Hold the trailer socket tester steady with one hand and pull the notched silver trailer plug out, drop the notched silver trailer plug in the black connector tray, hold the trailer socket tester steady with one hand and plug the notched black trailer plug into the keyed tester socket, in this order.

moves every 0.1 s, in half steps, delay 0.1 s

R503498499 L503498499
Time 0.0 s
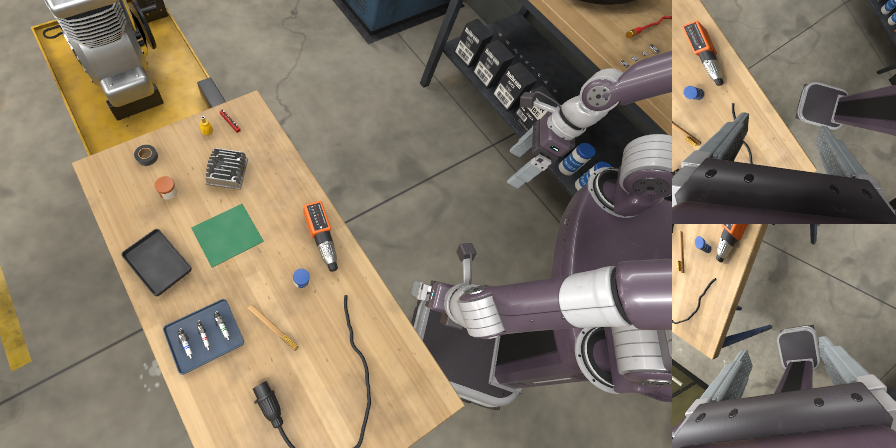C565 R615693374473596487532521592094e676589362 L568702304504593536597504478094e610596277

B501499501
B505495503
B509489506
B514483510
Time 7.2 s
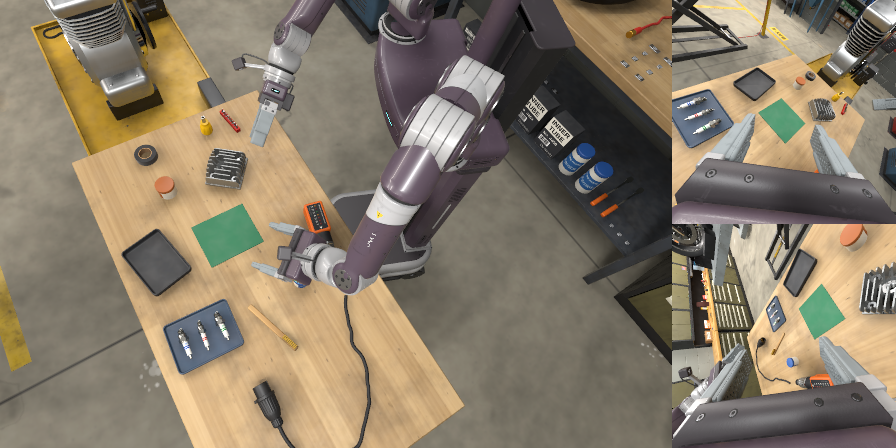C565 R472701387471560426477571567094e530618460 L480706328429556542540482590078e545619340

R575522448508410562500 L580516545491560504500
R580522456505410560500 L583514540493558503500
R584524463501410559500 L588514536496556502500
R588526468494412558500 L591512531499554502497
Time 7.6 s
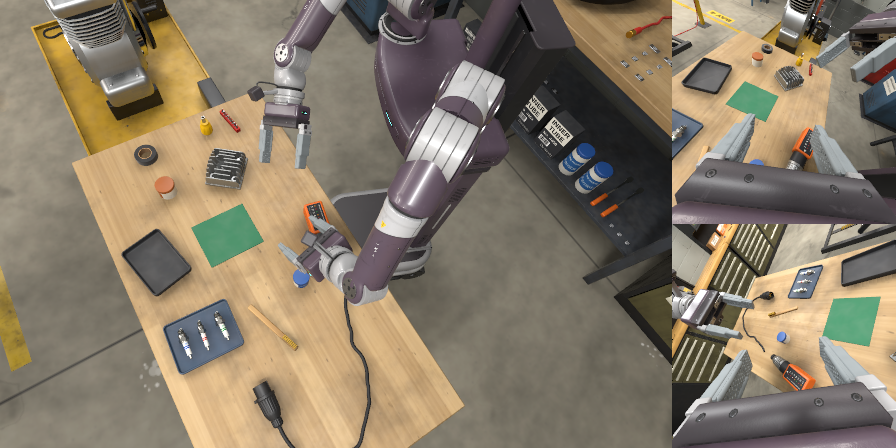C565 R487706376497558419415541533094e529624456 L497709337450558564574490566078e547621337

R583526477491420551500 L585508527501550503500
R573522485491430544500 L574504521502542501500
R556516493491446532500 L555502513503530499500
R539510498493464522500 L537500509501520498500
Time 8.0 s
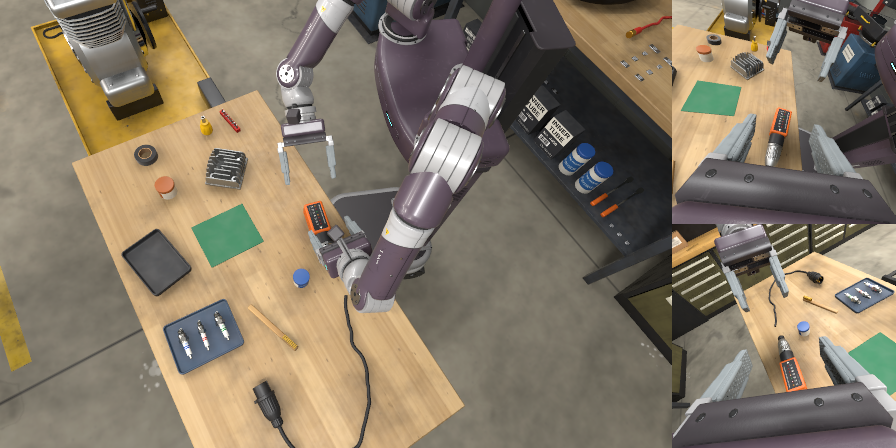C565 R503711370521557421402507479094e528631452 L513712341472557577592492539075e549624334

R520504503496482510500 L519500507501512498500
hold
R501498503
R502498501500500500500 Le513520525
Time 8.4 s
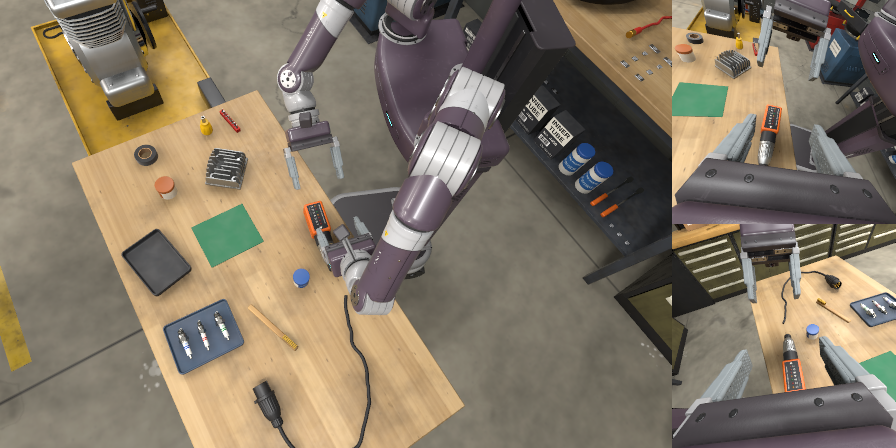C565 R507713370527557422405500467094e528632451 L517712342478557579594491532075e549625333

R502498501 Le513520525
hold
R502498504 L502496504
L504496505
R502496504 L504496505
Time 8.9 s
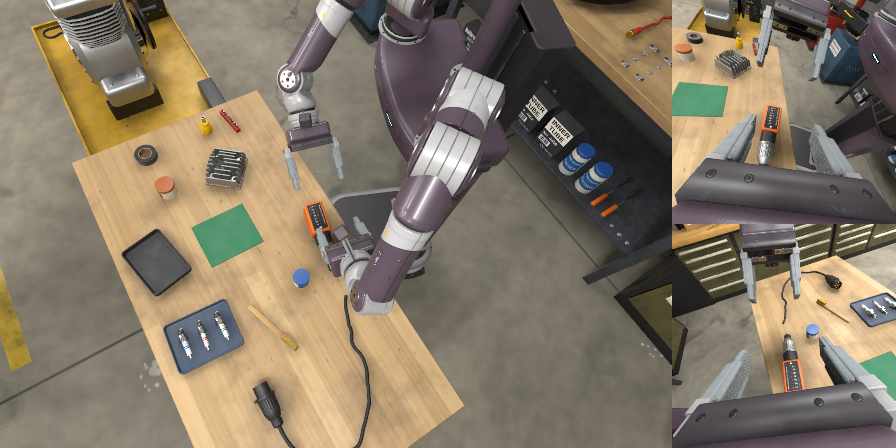C565 R507713370527557423405500467094e528632451 L517712342478557579594491532075e548624333

R502496504 Le514520527
hold
hold
R501502503 L501500503
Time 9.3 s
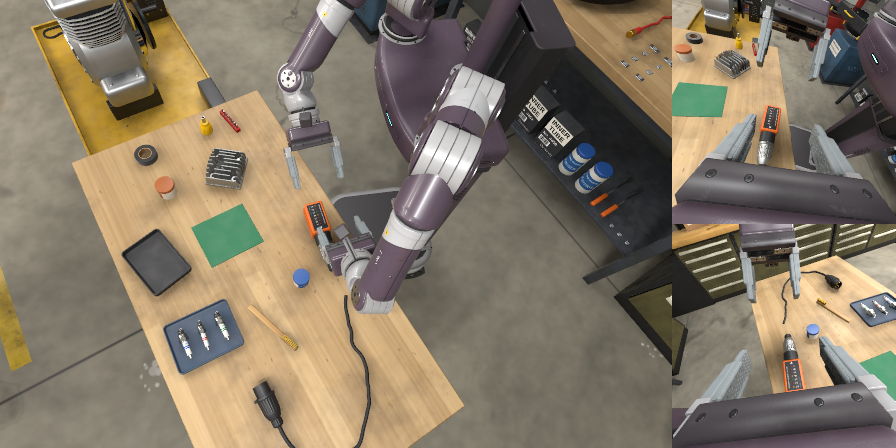C565 R507712370527557423405500467094e528632451 L517712342478557579594491532075e549624333

R501510503e500512500 L501510503e500512500
R501524503e500526500 L501524503e500526500
R503538502e500538500 L503538502e501540498
R502548501e499548497 L503548502e499548497
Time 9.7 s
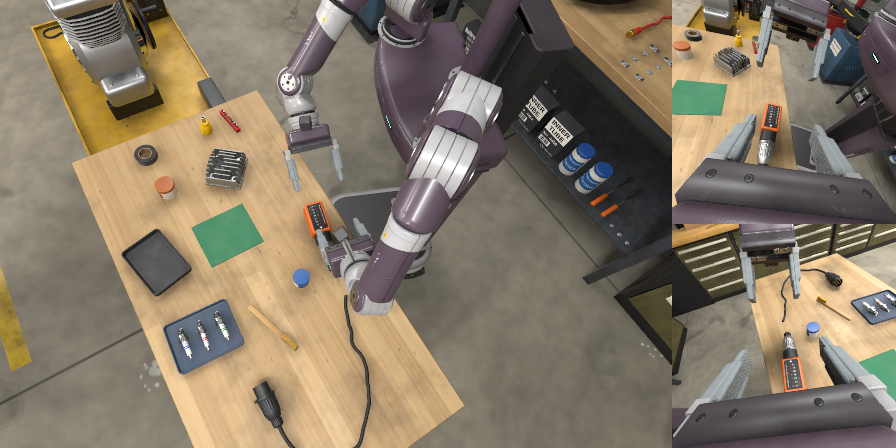C565 R507716370527557423405500467094e528635451 L517715342478557579594491532075e549627333

R502552501e499552497 L502552501e499552497
R502550504e498548499 L501550503e498550499
R502544504e500544500 L501544503e500544500
R502538504e500542500 L502538504e500540500
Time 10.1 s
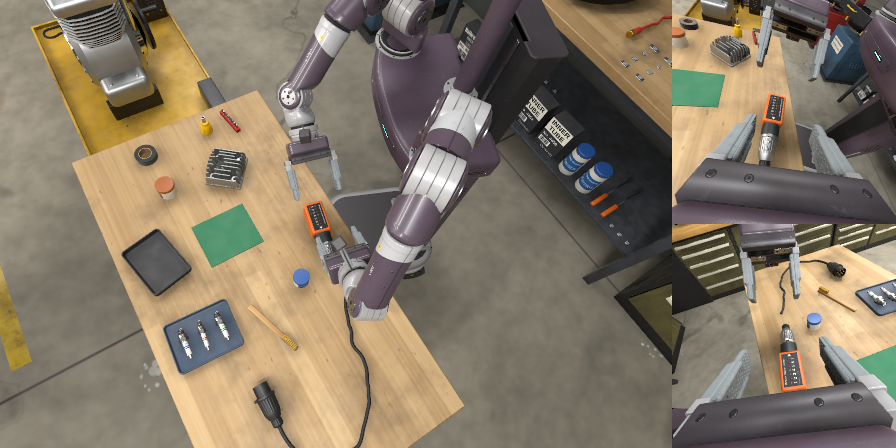C565 R507727370527557423405500467094e528645451 L517727342478557579594491532075e548637333

R501538503e500540500 L502536504e500540500
R501538503e500540500 L502536501e502540501
R502540501e500542500 L502540501e500542500
R502540501e500542500 L501540503e500542500
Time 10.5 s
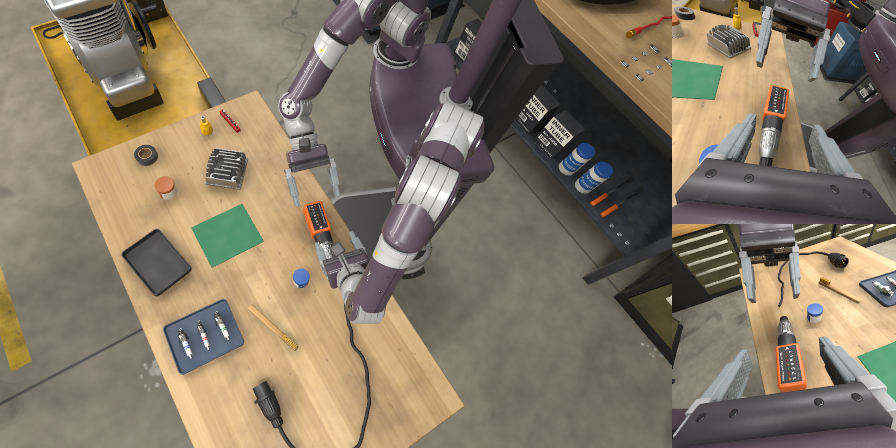C565 R507736370527557423405500467094e528654451 L517735342478557579594491532075e548646333

R502540504e500542500 L501540503e500542500
R502532504e502536501 L502532501e501536503
R501520503e503526502 L503520502e502526504
R502506501
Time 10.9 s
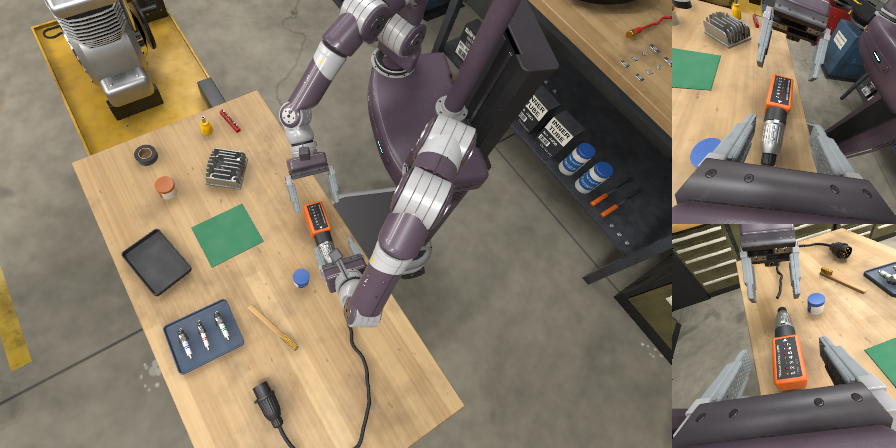C565 R507744370527557423405500467094e528663451 L517743342478557579594491532075e548655333

hold
L501498503
hold
hold
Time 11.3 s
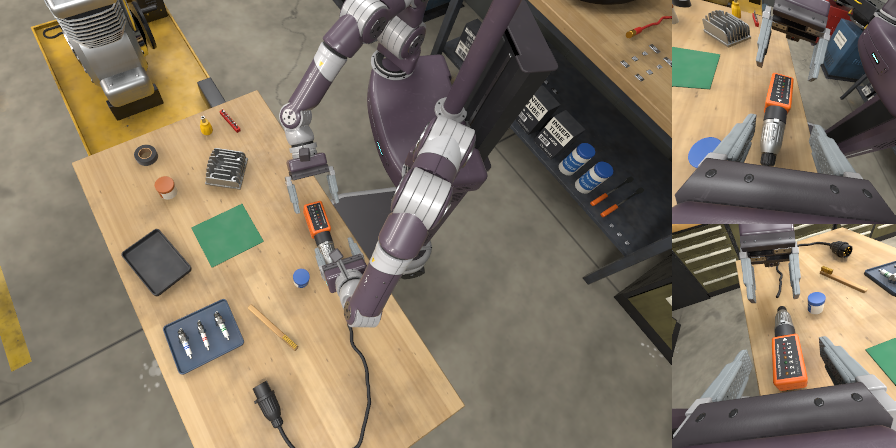C565 R507744370527557423405500467094e528664451 L517743342478557579594491532075e549656333

R504508498 L499506506
R506518494 L496514514497500501500
R508534486 L491524522
R510544480502500501489 L486534529497500501492
R511550479 L486542529
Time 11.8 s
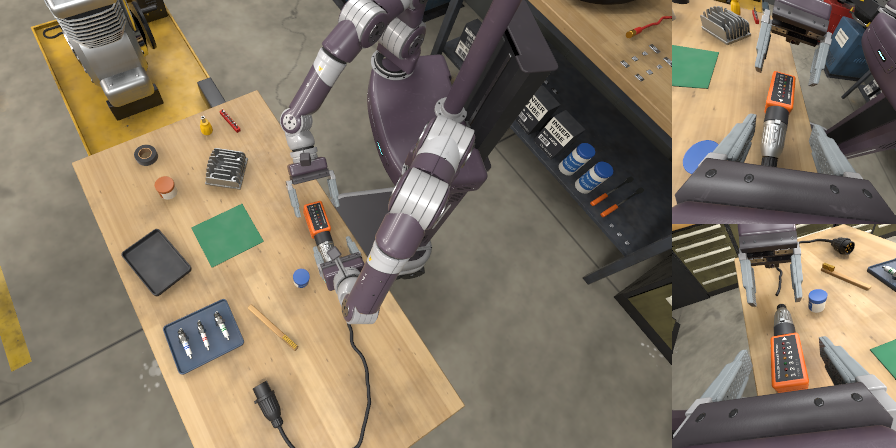C565 R508748368527557423406500467094e527667449 L516746345478558579594491532075e547657334

R512550481499500502494 L489546526498500499486
R507538488 L492542516
R505524496500502500460 L496532510499500502497
R503512499500502500460 L500520504
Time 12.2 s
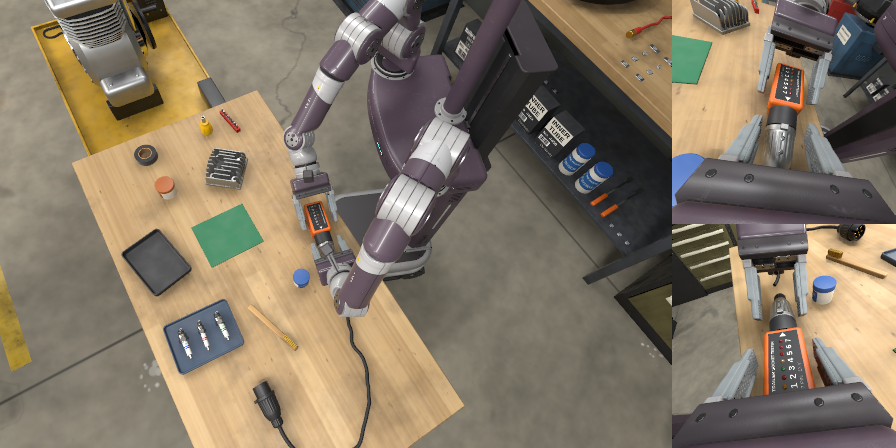C565 R510758364527558423406500467077e526674444 L513756350479558579594491532059e543663333

R503506502500500500460 L502512504
R503506502500500500490 L502506501
R503506502502500501490
R503506502503500499490
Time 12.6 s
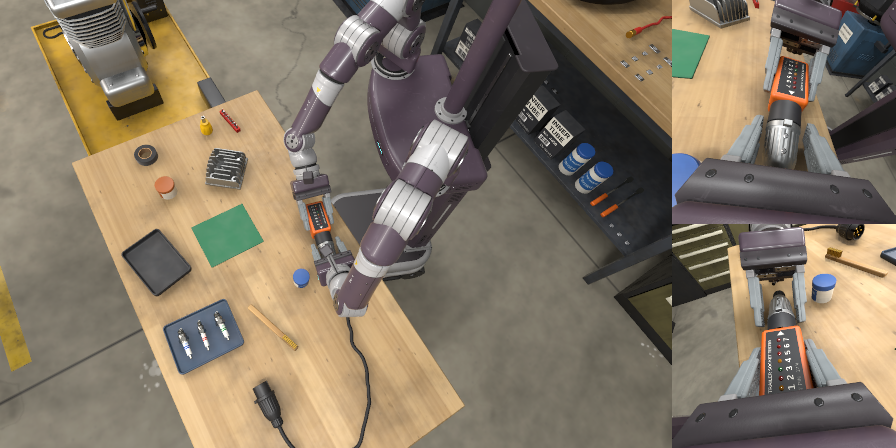C565 R510759364526557422405499467056e526675444 L513759350478558578594492532056e542665332

L502498501500500500460
L502498501500500500460
L502498501500500500460
L502498501500500500490
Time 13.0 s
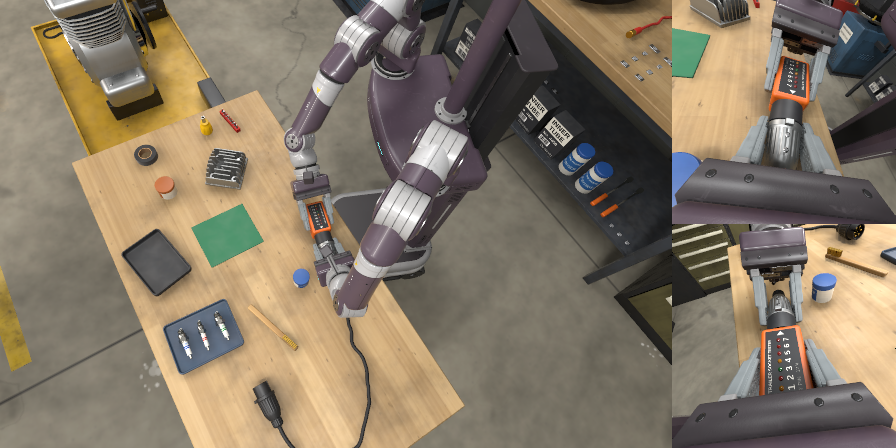C565 R510759364526557423405499467056e526675444 L513760350478558578594492532044e542666332

L502498501498500499490
L502498501498500499490
L502498501500500500500
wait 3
R502504504 L504498498
R501504506 L504498493
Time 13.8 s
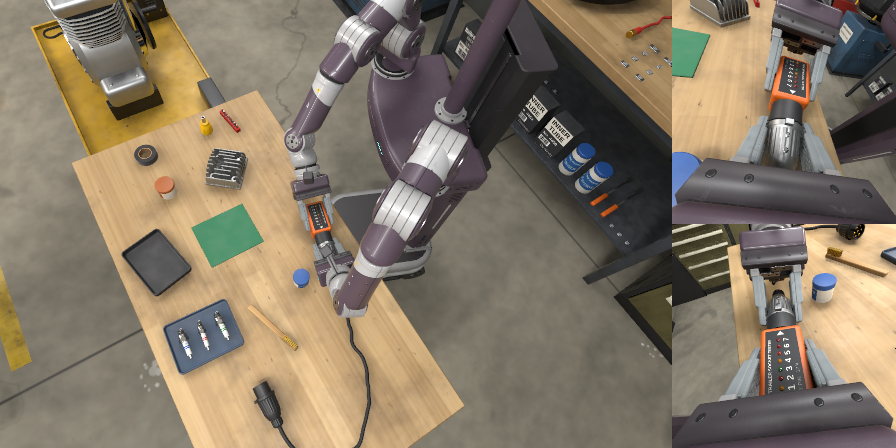C565 R510759364526557423405499467056e526675444 L513760350478558578594492532044e542665332

R501504510 L506498490
R500504512 L507498485
R497504512501504498500 L508498486498494499500
R495504511503506499500 L510498487497488501500
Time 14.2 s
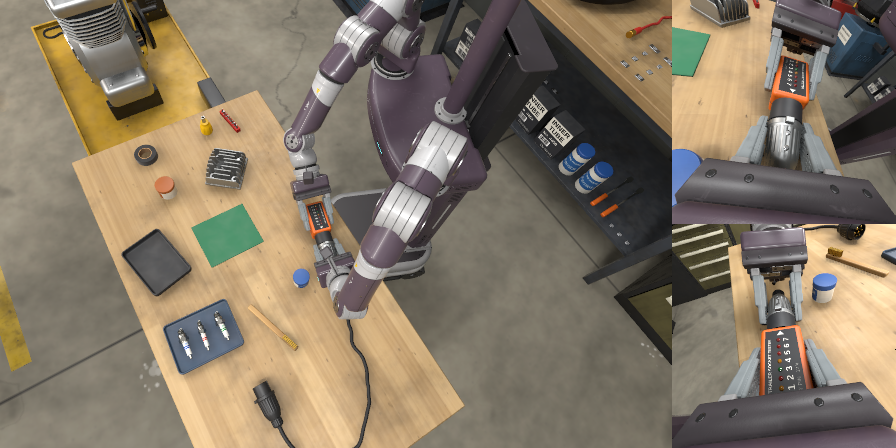C565 R510760364527557422406499467056e526676444 L513760349478557579594491532044e543666331

R498502511503502499500 L506498490497496501500
R500502512502500501500 L504498490497508501500
R503502514502498501500 L500498488496514500500
R503502514502494501500 L499498487497514501500
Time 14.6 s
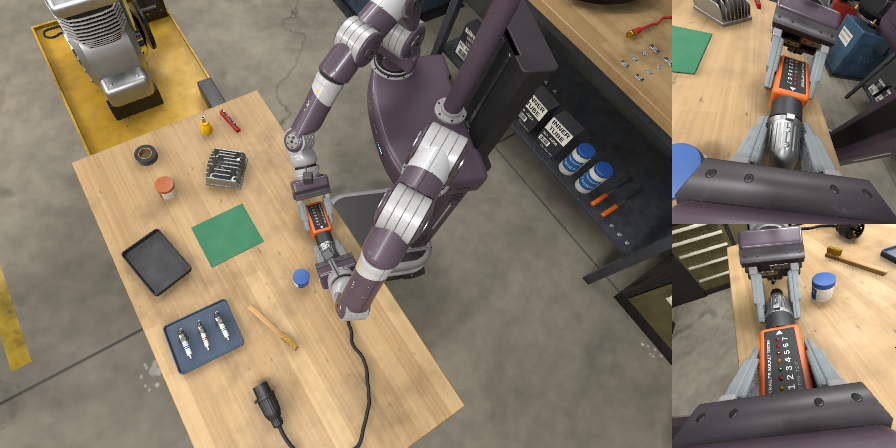C565 R510760364526557422405500467056e526676444 L513760349478557579594491532044e543666331

R503502511502496501500 L500498488497504501500
R500502512502500501500 L504498490496492502500
R496502510500504500500 L507498493497486501500
L509498494496486500500
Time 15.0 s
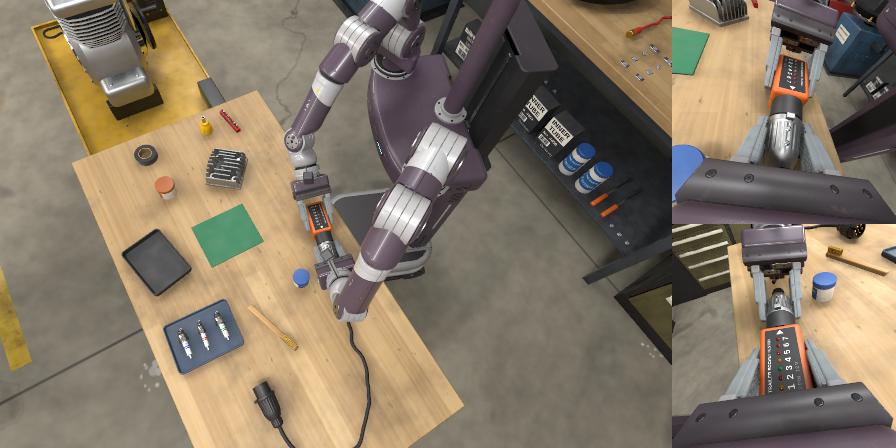C565 R510760364526557423406499467056e526676444 L513760348478557579594491532044e543667331

L505498492496496500500
R501500510503500499500 L502498489497508501500
R503500511502498501500 L499498490497514501500
R504500512502494501500 L497498489497514501500
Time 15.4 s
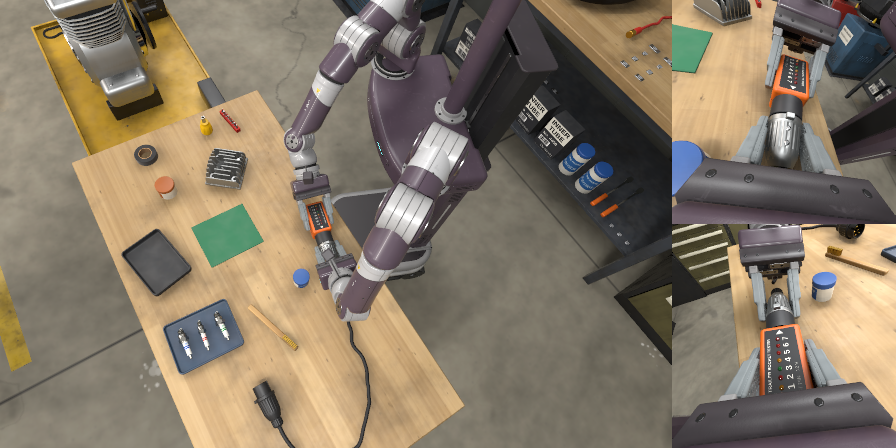C565 R510760364527558423405500467056e525676444 L514760348479557579594491532044e543666331

R503500511502496501500 L500498488497504501500
R499502509500500500500 L504498490497492501500
R496502510500502500500 L507498493496484500500
R495500508500506500500 L507498493496484500500
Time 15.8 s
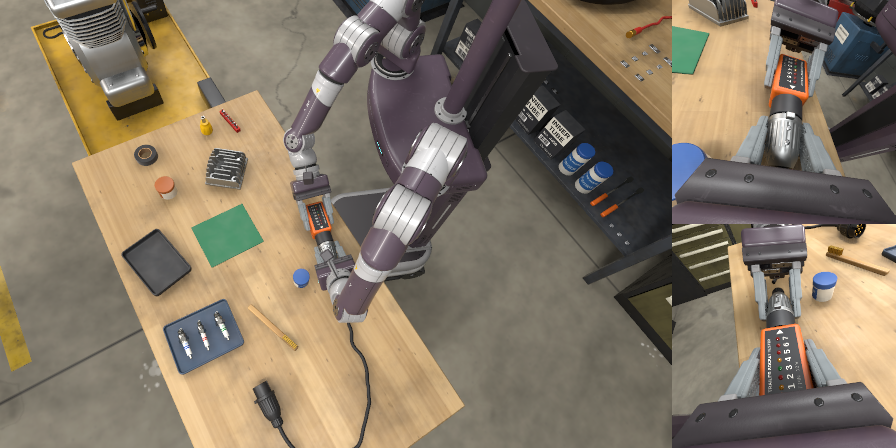C565 R510760364527557423406500467056e526676444 L514760348479557579594491532044e543667331

R496500510502504501500 L505498492497496501500
R501500510502500501500 L502498489497508501500
R503500511502496501500 L500498488497516501500
R504500512 L499498487497516501500
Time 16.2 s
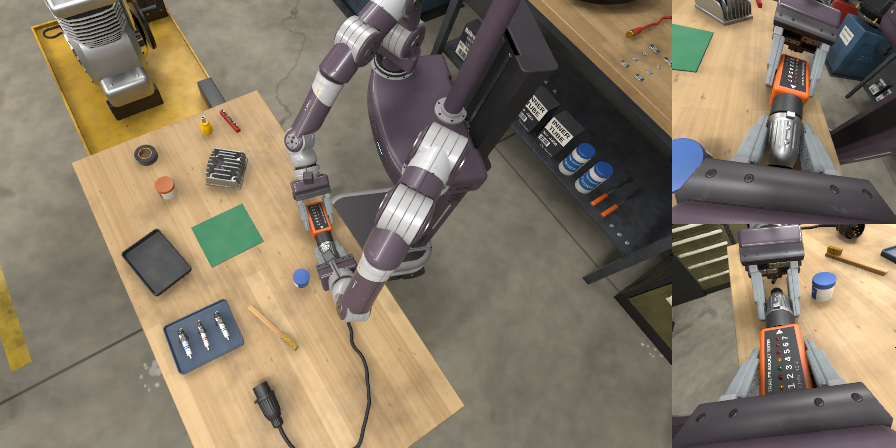C565 R510760364526558423405500467056e526676444 L514760348478558579594491532044e544666331

R503500511 L500498488497502501500
R501500510500500500500 L504498490497490501500
R498500511500502500500 L507498493497484501500
R496500510500506500500 L509498494496486500500
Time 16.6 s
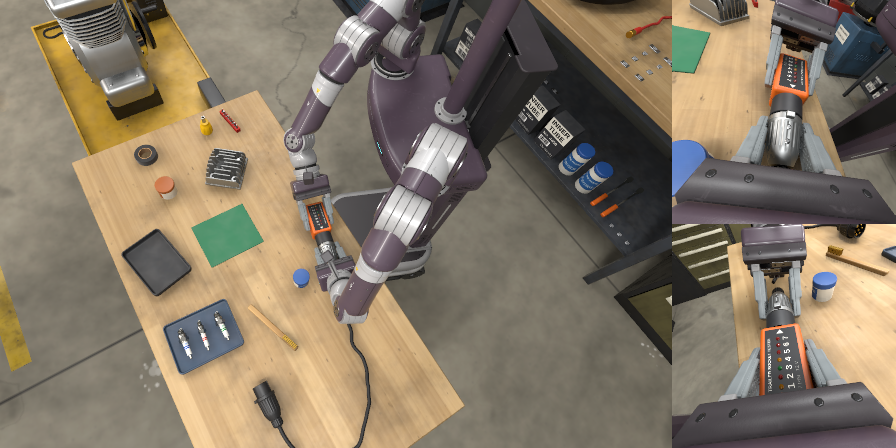C565 R510760364526558423405499467056e526675444 L514760347478557579594491532044e543667330

R496500510501504498500 L505498492496496500500
R500500512503500499500 L502498489497508501500
R503500511502496501500 L500498488497516501500
R504500512500494500500 L497498489497516501500
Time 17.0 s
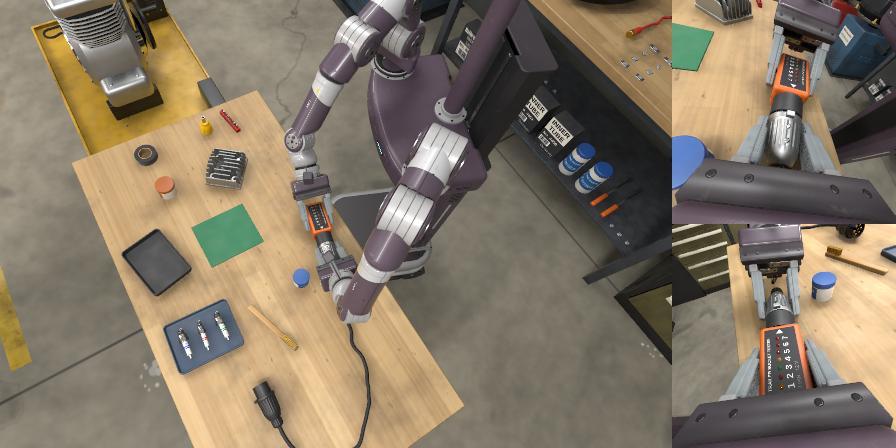C565 R510760364526558423405500467056e526675444 L514760347478557579594491532044e544666330

R503500511500496500500 L499498490497502501500
R501500510500500500500 L505498492496490502500
R498500511500504500500 L507498493497484501500
R496500510501506498500 L509498494497486501500
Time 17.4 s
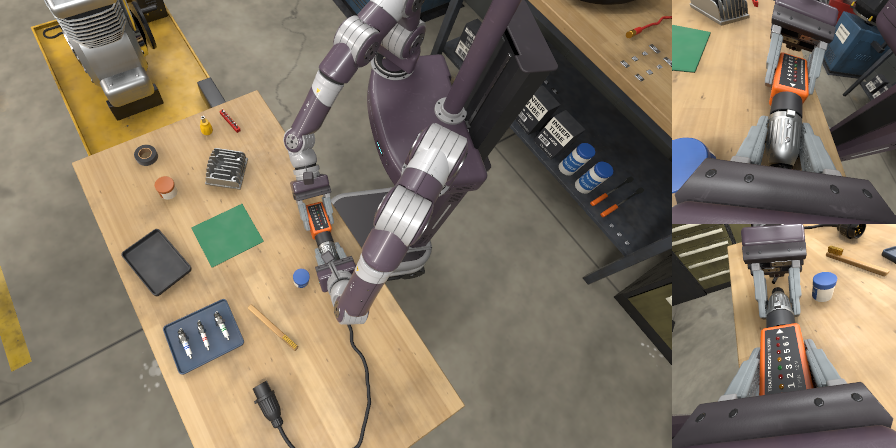C565 R510760364526558423406499467056e526675444 L514760347478558579594491532044e543667330

R496500510503502499500 L505498492497496501500
R501500510503500499500 L503498492497508501500
R503500511500498500500 L499498490497516501500
R504500512500494500500 L497498489497516501500
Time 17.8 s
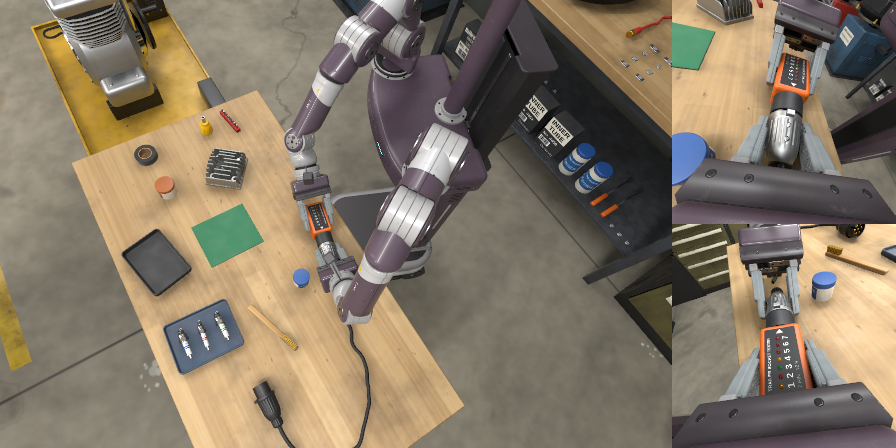C565 R510760364526558423405500468056e526675444 L514760346478557579594491533044e544667330

R503500511500496500500 L501498491497504501500
R501500510500500500500 L504498493497490501500
R497500508500504500500 L507498493496484500500
L509498494497484501500
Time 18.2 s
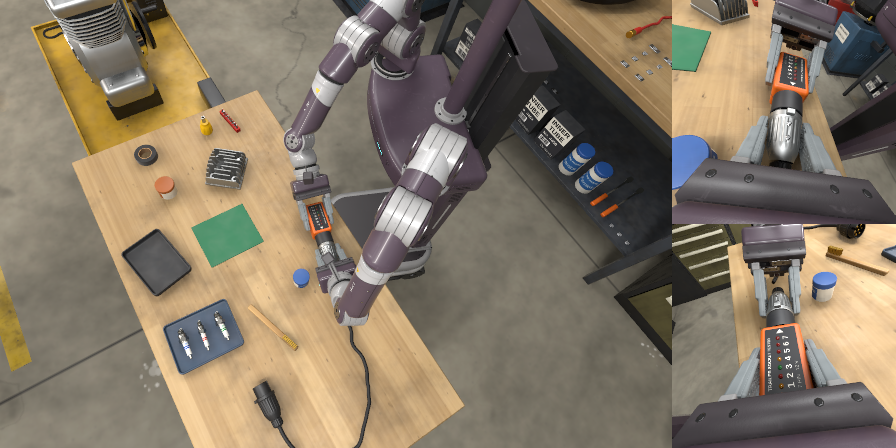C565 R510760364527557423405500467056e526675444 L514760346478558579594491532044e543667330

L504498493497496501500
R499500509502500501500 L503498492498510499500
R503500511502496501500 L498498492498516499500
R503500511502494501500 L496498491497514501500
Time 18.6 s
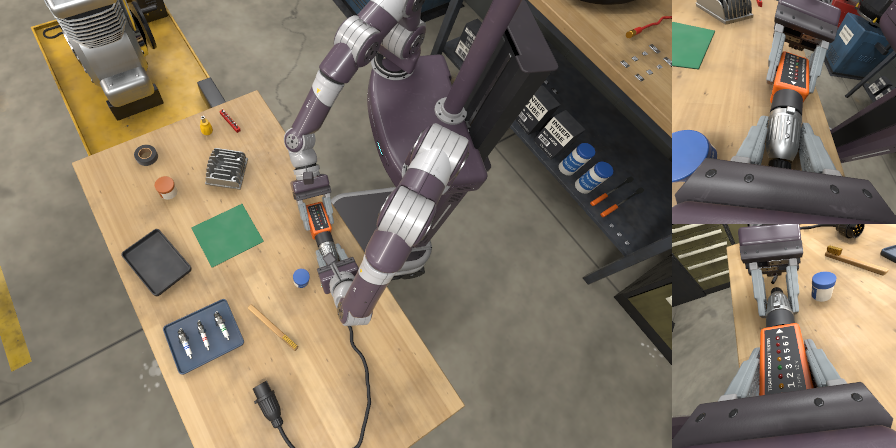C565 R510760364526558423405500467056e526675444 L514760346479558579594491532043e544667330

R503500511500498500500 L500498493497502501500
R501500510500500500500 L503498495497490501500
R497500508500502500500 L505498496497484501500
R497500508500504500500 L507498497497486501500
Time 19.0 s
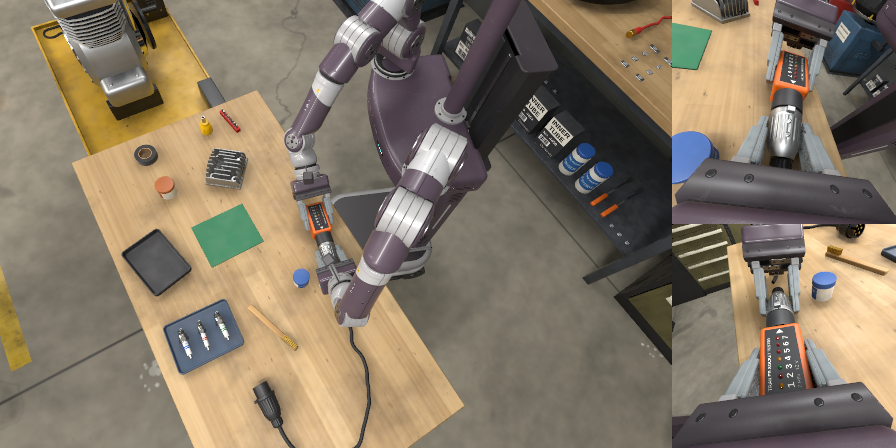C565 R510760364526558423405500467056e526675444 L514760345478558578594491532043e544667330

L505498496498496499500
R499500509502500501500 L501498494500508500500
R504500509502496501500 L499498494500516500500
R504500509502494501500 L497498493497514501500
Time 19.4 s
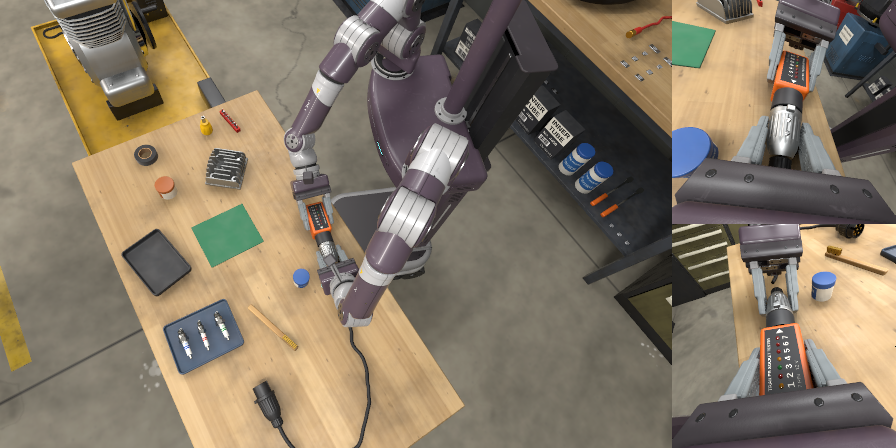C565 R510760364526558423405500468056e526675444 L515760345479558579594491532043e545667330

R504500509500496500500 L500498496497502501500
R502500508500500500500 L502498497497492501500
L502498497497490501500
hold
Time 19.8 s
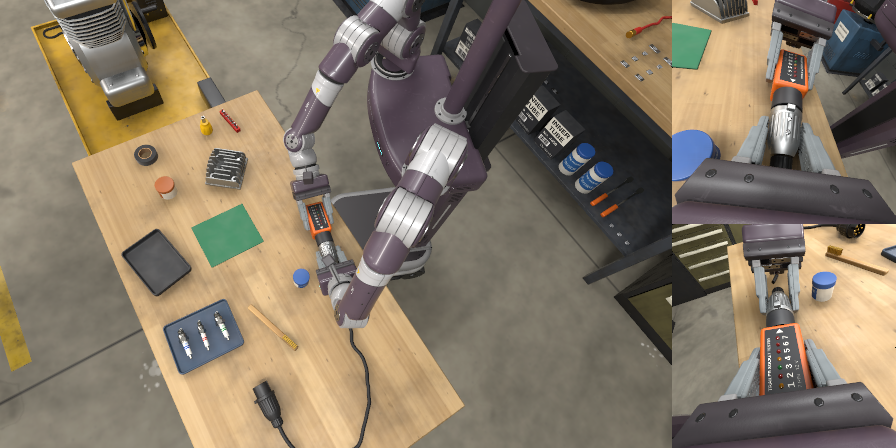C565 R510760364526558423405500468056e525675444 L514760344480558579595491531043e544667330

hold
hold
L503498499500500500514
L502498501
R500500507
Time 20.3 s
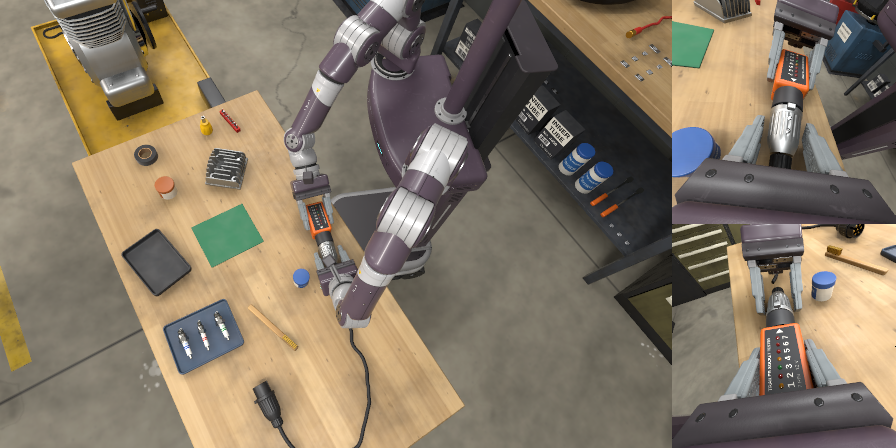C565 R510760365526558423405500468056e526675444 L515760344479558579594491532057e544667330

hold
L500498507497500501500
R501500506 L498498511
L498498515496500500500
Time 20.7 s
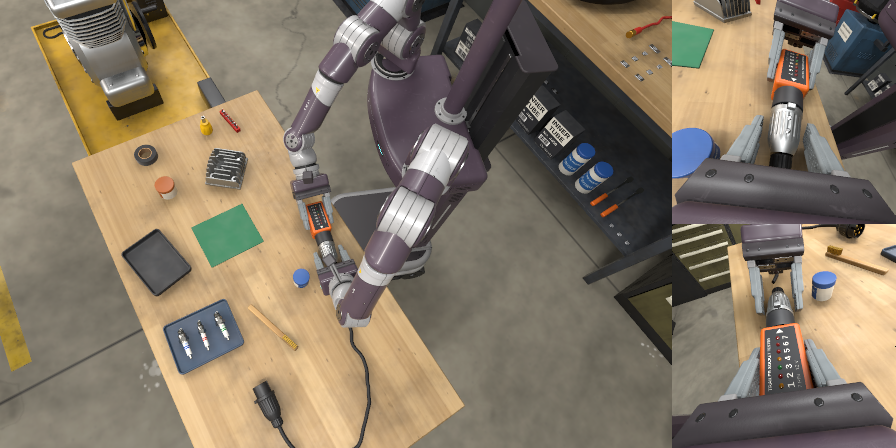C565 R509760365527557423405500467056e525675444 L514760345479559578594492532057e544667330

L497496517
L497496520495500497500
L498496518495498497500
L499496513
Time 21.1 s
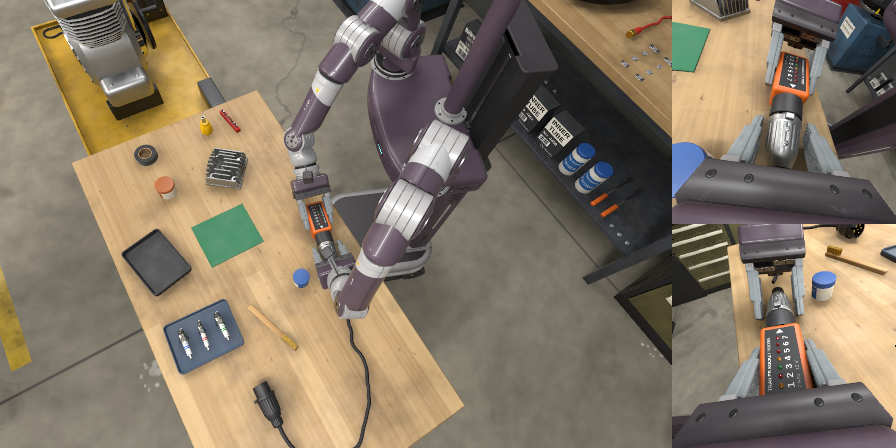C565 R509760365527557423405500467056e525675445 L514759348480562576594491532057e543664332

hold
hold
L501498503499500502460
L501498503499500502460
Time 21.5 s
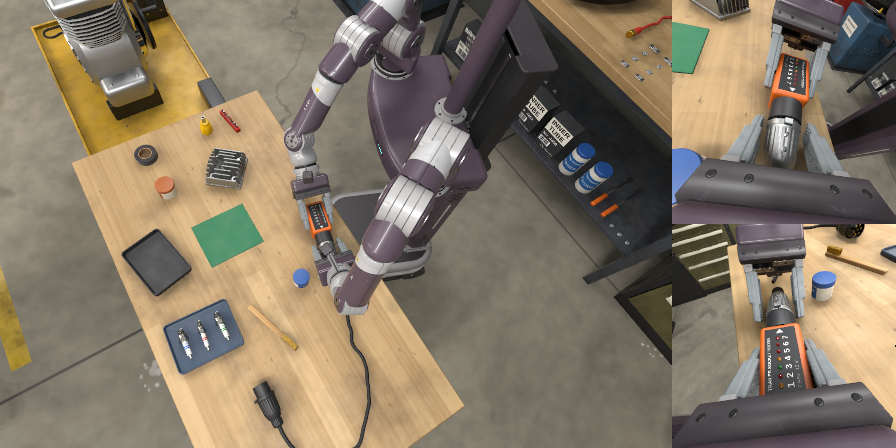C565 R509760365527557423405500467056e525675445 L513759349479562576594491533052e543663333

L502498504500500500460
L502498504500500500490
L502498504500500500490
L502498504500502500490
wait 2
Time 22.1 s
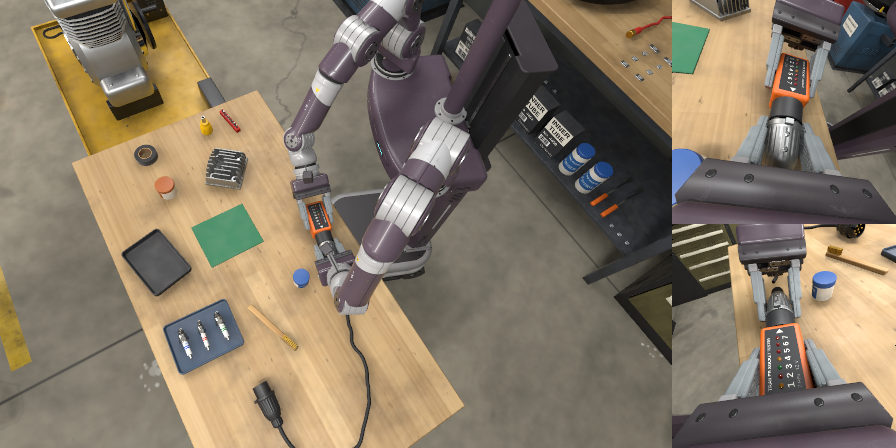C565 R510760365527557423406500467056e525675445 L513759349479562575594492533044e543663334

L502498504500500500500
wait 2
L504498498
L507498493
R498500503502504501500 L508498491500494500500
R496500502500506500500 L510498492498490499500
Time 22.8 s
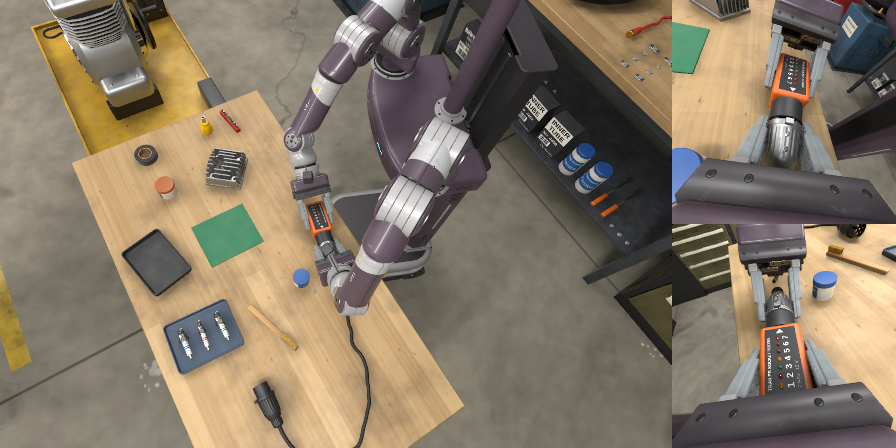C565 R510760365527558423406500467056e525675444 L514759349479562576594491533044e543663333

R497500505500504500500 L507498493498496499500
R499500506500502500500 L504498490497508501500
R500500507502500501500 L499498490497516501500
R502500508502496501500 L497498489497516501500
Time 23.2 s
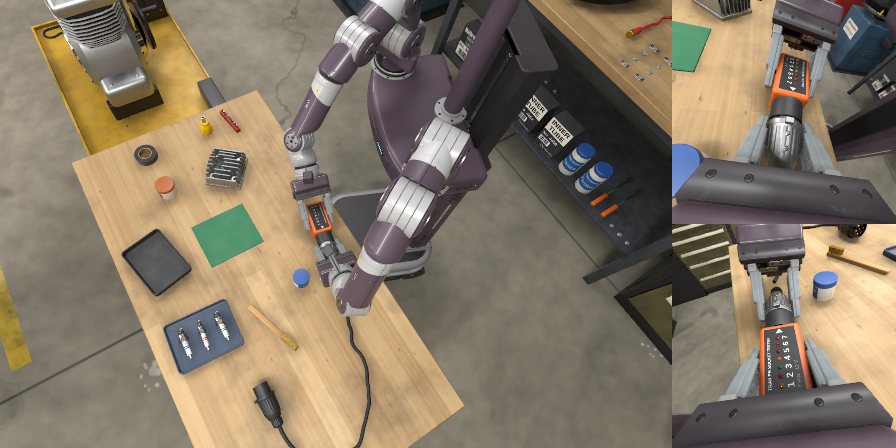C565 R510760365527558423406500467056e525675444 L514759349479561576594491533044e544664333

R502500508500498500500 L501498491497504501500
R499500506500500500500 L505498492497492501500
R497500505500504500500 L507498493497486501500
R495500504500506500500 L509498494497486501500
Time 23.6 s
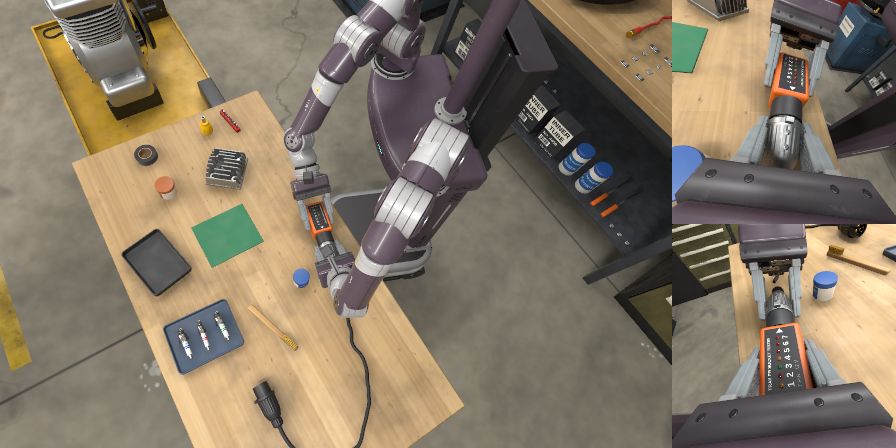C565 R510760364527558423406500467056e525675444 L514759348479561576594491533044e543664333

R497500505 L507498493497496501500
R499500506502502501500 L503498492498508499500
R502500508502498501500 L499498490497516501500
R502500508500496500500 L497498489496516500500
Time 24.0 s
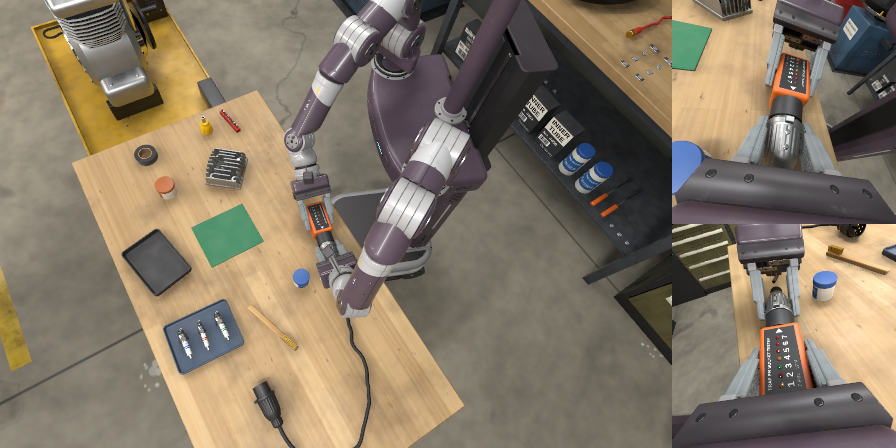C565 R510760364527558423406500467056e525675444 L514759348479561576594491533044e544664332

R502500508500498500500 L501498491496504500500
R499500506500500500500 L505498492497492501500
R496500507500502500500 L507498493497486501500
R494500506502506501500 L509498494497486501500
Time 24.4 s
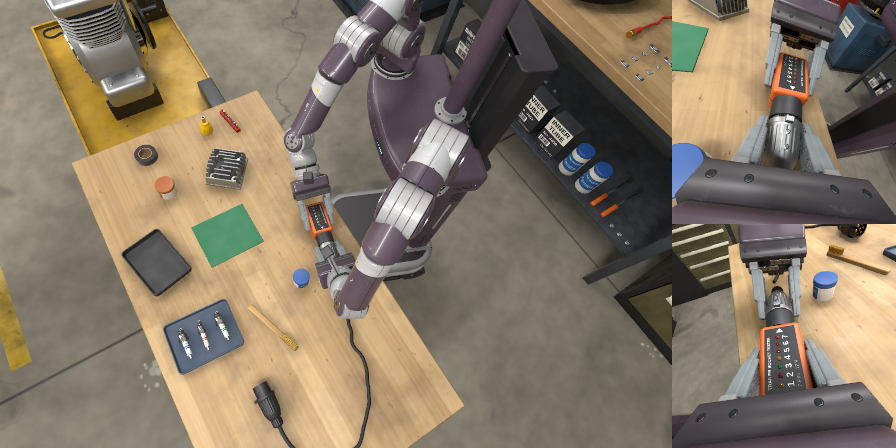C565 R510760364527558423406500467056e525675444 L514759348479561576594491533044e543664332

R496500507502504501500 L505498492497496501500
R499500509500502500500 L504498490497508501500
R502500508500498500500 L500498488496516500500
R504500509500496500500 L499498487496516500500
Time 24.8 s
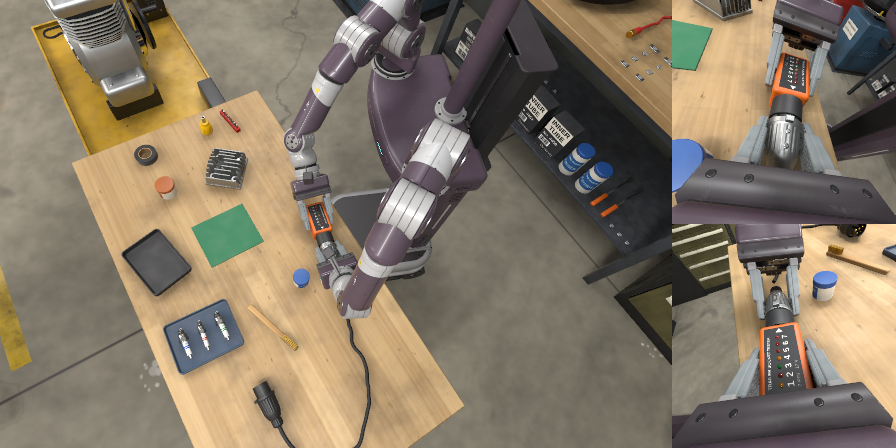C565 R510760364527558423406500467056e525675444 L514759348479561576594491533044e544664332

R502500508499498502500 L502498489496504500500
R499500509499500502500 L505498492497492501500
R496500507500504500500 L507498493497486501500
R494500506500506500500 L510498492496486500500
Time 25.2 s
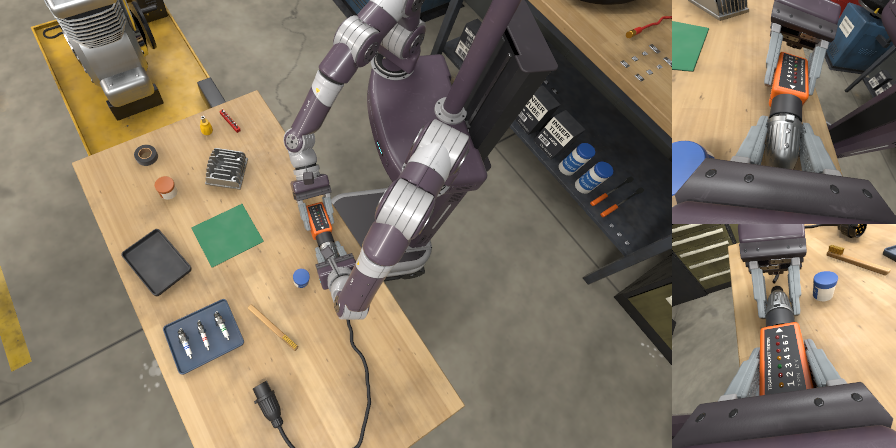C565 R510760364527558423406500467056e525675444 L514759347479561576594491533044e543664332

R496500507500504500500 L505498492496496500500
R497500508500502500500 L502498489497508501500
R499500509500498500500 L499498487497516501500
R501500510499496502500 L499498487497516501500
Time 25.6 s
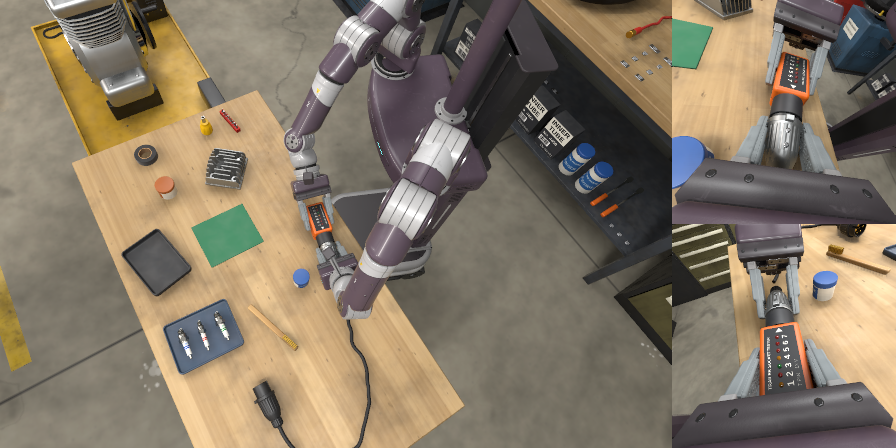C565 R510760364527558423406500467056e525675444 L514759347479561576594491533044e544664332

L500498488496504500500
R497500508500500500500 L504498490496492500500
R496500507500504500500 L508498491496486500500
R494500506500506500500 L510498492496486502500
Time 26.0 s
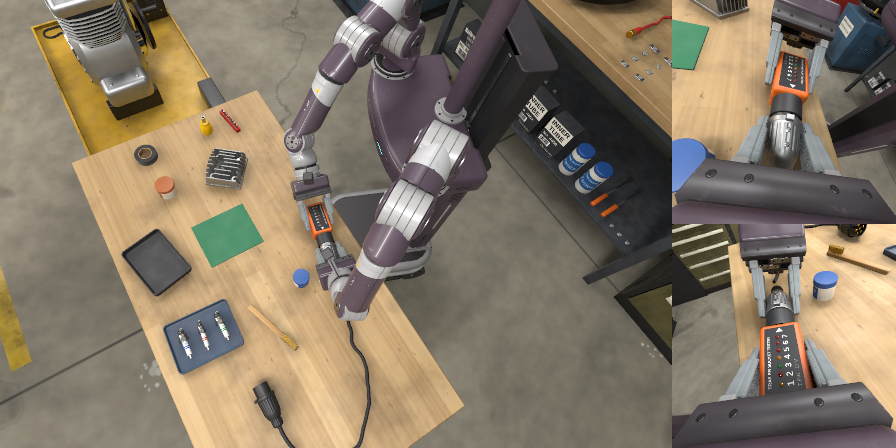C565 R510760364527558423406500467056e525675444 L514759347479561576594490533044e543665332

R496500507500504500500 L505498492497496501500
R497500508500502500500 L502498489497508501500
R501500510499498502500 L500498488497516501500
R501500510499494502500 L497498489496516500500
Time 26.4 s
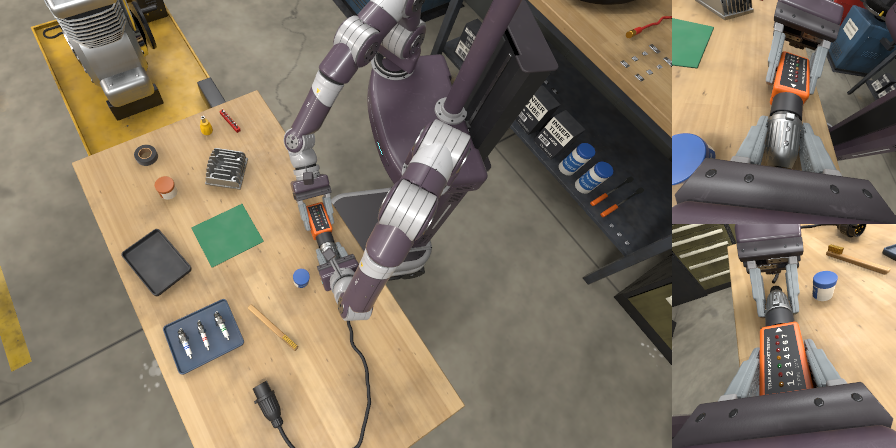C565 R510760364527558423406500467056e525675444 L515759346479561576594491533044e544664332

R501500510500498500500 L501498491496504500500
R497500508500500500500 L503498492494494501500
L504498493497492501500
L504498493497496501500
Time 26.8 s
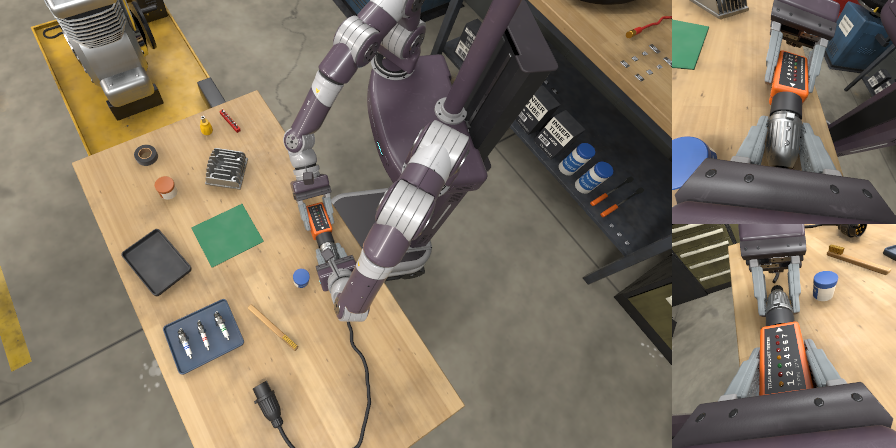C565 R510760364527558423406500467056e525675444 L515759346480562576594491532044e544665332

R497500508500502500500 L503498492
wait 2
R496500507500506500500 L504498493497492501500
R494500506 L507498493497488501500
R496500507 L505498492497496501500
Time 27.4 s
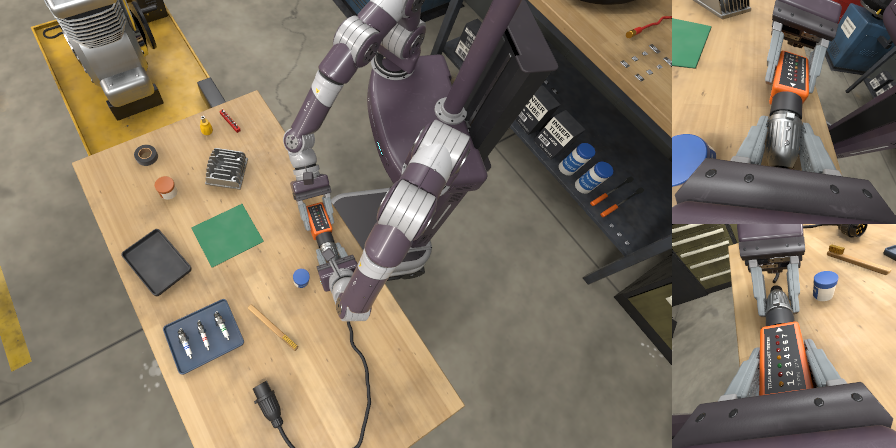C565 R510760364527558423406500467056e525675444 L515759346478561576593491534044e545664332

R497500508500502500500 L503498492497510501500
R502500508500498500500 L499498490497516501500
R502500508500496500500 L497498489497516501500
L501498491496504500500
